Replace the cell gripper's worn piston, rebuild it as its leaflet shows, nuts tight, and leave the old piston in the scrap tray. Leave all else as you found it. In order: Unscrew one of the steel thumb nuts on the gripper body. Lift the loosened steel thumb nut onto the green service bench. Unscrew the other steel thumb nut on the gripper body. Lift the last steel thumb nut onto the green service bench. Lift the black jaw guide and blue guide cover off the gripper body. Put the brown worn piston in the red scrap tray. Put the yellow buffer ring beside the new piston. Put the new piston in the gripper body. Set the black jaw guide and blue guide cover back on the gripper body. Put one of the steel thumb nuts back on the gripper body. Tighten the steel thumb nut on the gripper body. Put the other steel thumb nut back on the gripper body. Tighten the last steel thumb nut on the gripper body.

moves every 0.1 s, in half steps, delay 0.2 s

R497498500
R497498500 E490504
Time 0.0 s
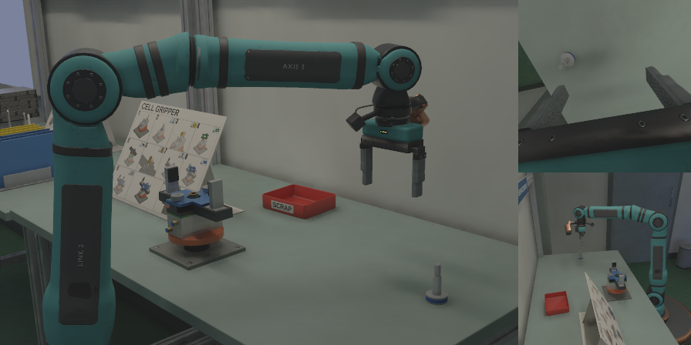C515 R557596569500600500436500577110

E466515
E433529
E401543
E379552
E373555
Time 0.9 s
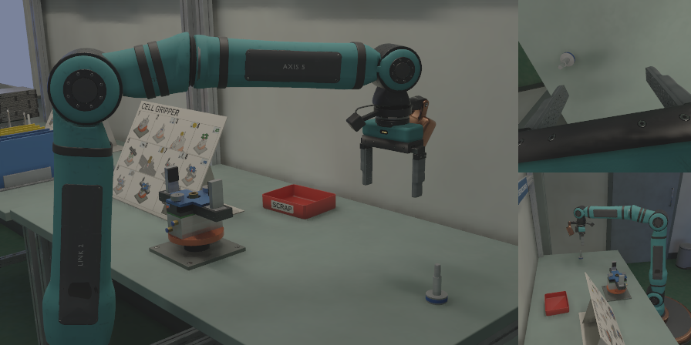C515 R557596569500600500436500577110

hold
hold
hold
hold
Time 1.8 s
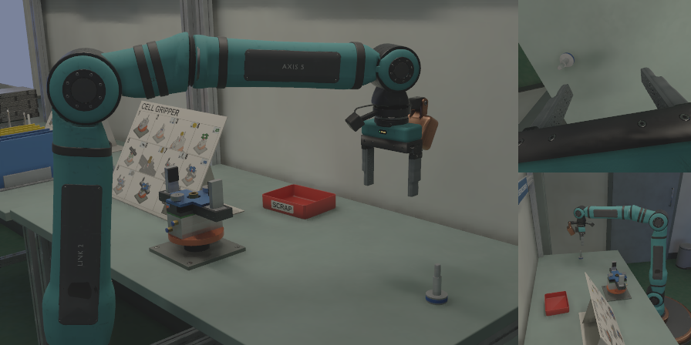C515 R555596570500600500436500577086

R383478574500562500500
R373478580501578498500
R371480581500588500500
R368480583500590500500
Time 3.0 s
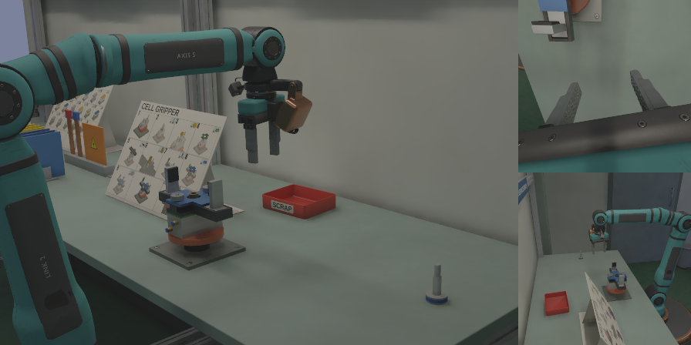C515 R493588610501600499564500577070

R382496574502570501500
R396502564502548501500
R425508547501526503500
R452510531501512503500
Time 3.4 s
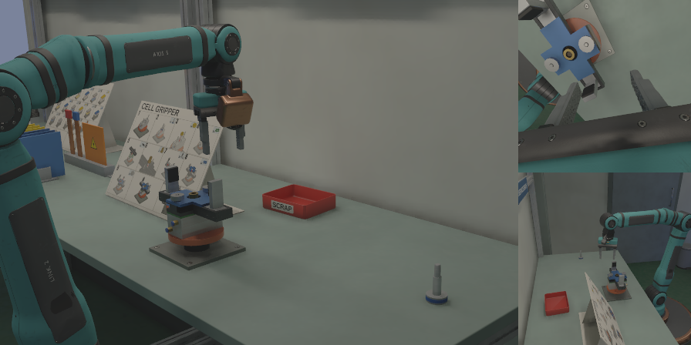C515 R472586624501600499592499538070

R476508515
hold
hold
R498498499502500501500
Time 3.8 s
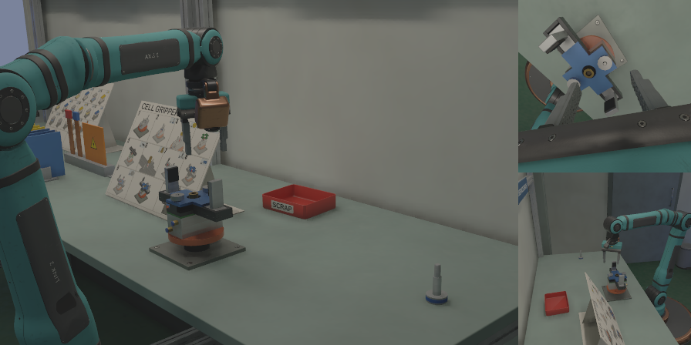C515 R464588630500600499595500530070

hold
R499500497500500500466
R501516498500500500500
R503536497
R503562497
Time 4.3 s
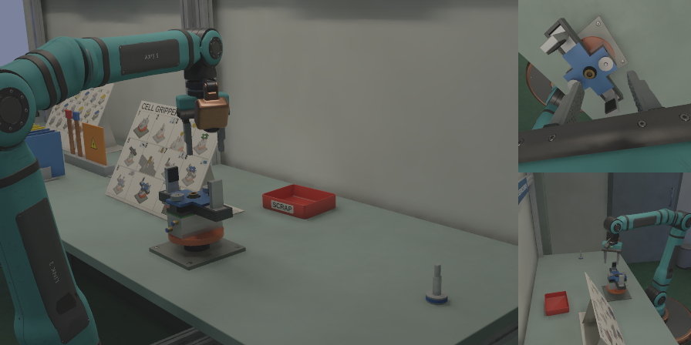C515 R464589630500600500595500530051

R501580496
R499582496
R499572496
R499552497
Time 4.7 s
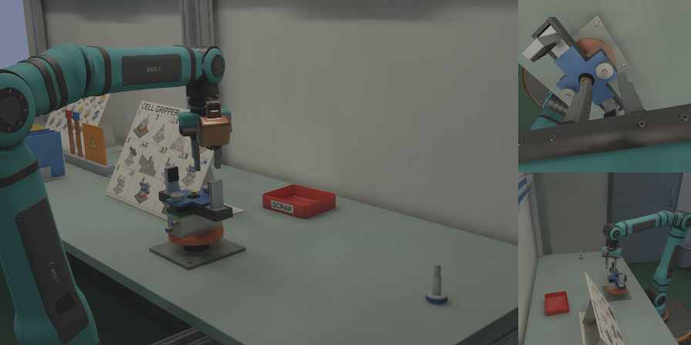C515 R464600629500600500595500530036

R500536500
R500522500
hold
R499502497
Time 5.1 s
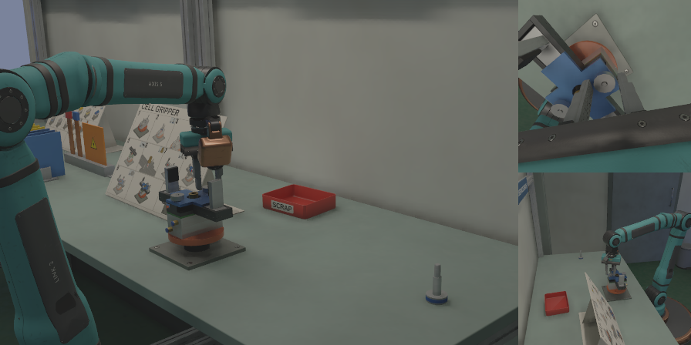C515 R464610629500600500595500530036

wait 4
R497498497
hold
hold
hold
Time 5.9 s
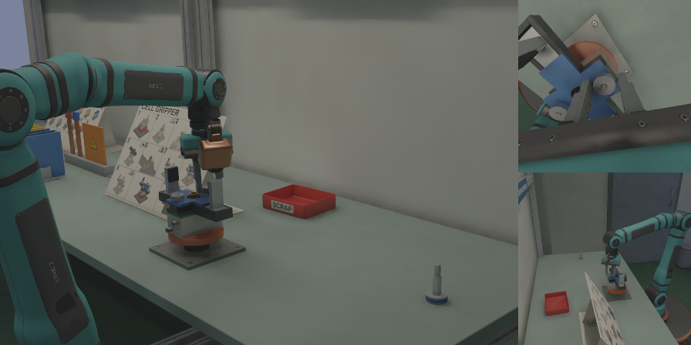C515 R464611629500600500595500530036

hold
R499498497500500500464
hold
hold
hold
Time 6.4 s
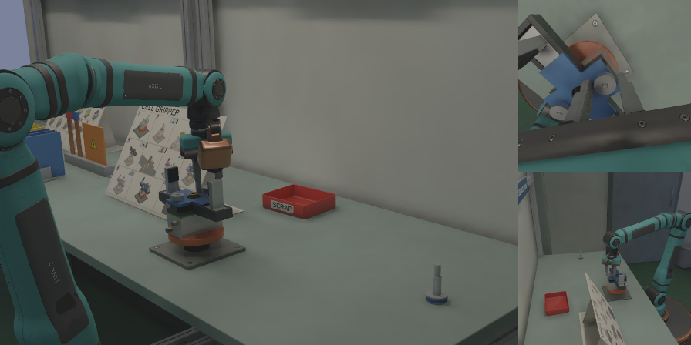C515 R464611629500600500595500530027

R498496499500476500500
R498496499500432500500
R498496499500392500500
R498496499500372500500
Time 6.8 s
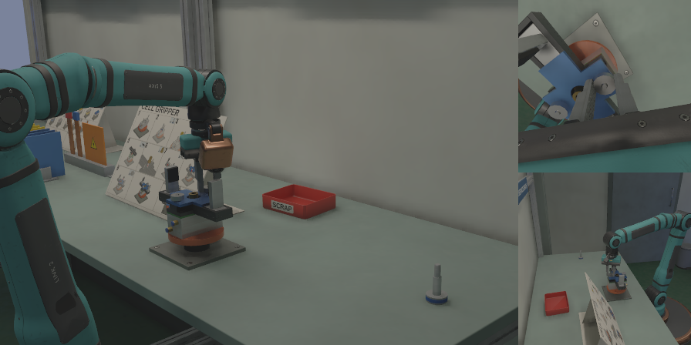C515 R464611629500600500594500533027

R498496499500366500500
R499496499500366500500
R499496498500366500500
R497496499500366500500
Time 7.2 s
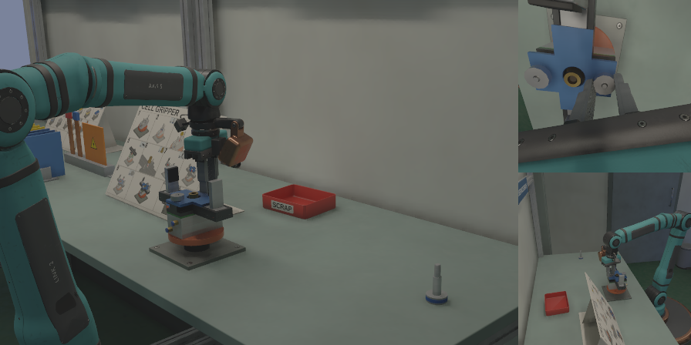C515 R464610629500600500541500591027

R498496498500366500500
R498496498500366500500
R497496497500366500500
R497496496500366500500
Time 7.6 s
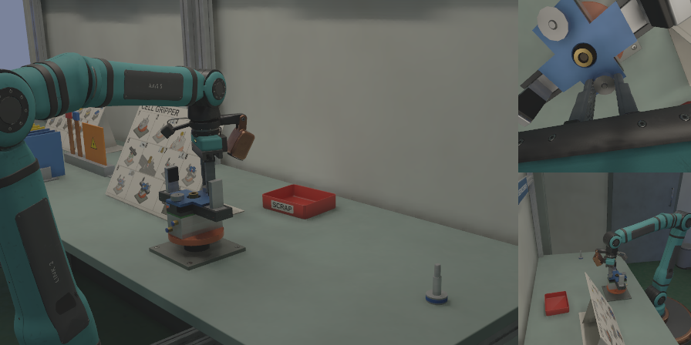C515 R464610629500600500461500592027

R497496497499366502500
R498496497498366501500
R498496496500366500500
R499496496500366500500
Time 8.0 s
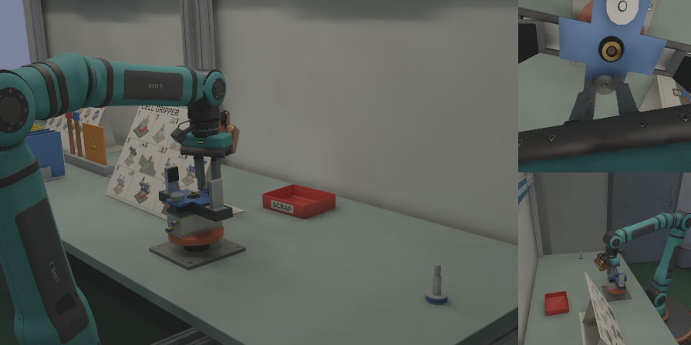C515 R464610629500600500410500544027

R498496496500366500500
R499496496500368500500
R499496497498368499500
R499496497498366499500
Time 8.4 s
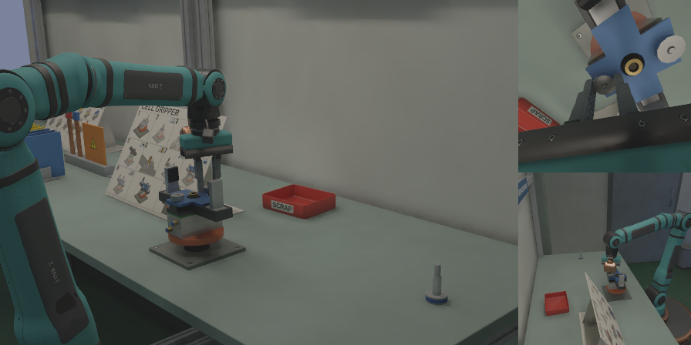C515 R464610629500600500407500464027

R500496497500366500500
R501496497500366500500
R499496498500366500500
R500496498500366500500
